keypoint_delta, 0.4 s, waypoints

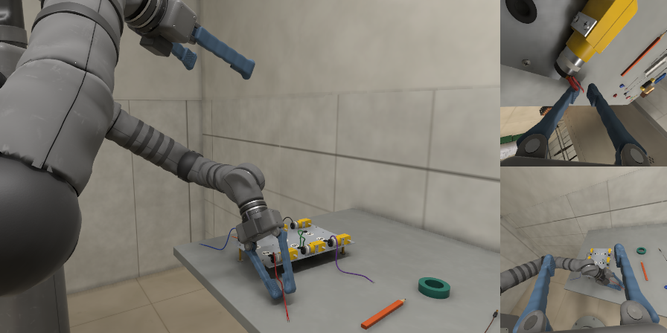R -60 -76 657, 51 35 79, 79 17 -59, 124. L 66 371 672, 32 78 -54, 79 -54 -30, 15. Camera 402, 0 17 99, 100 0 0

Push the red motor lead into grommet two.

L499505498503496498505498499
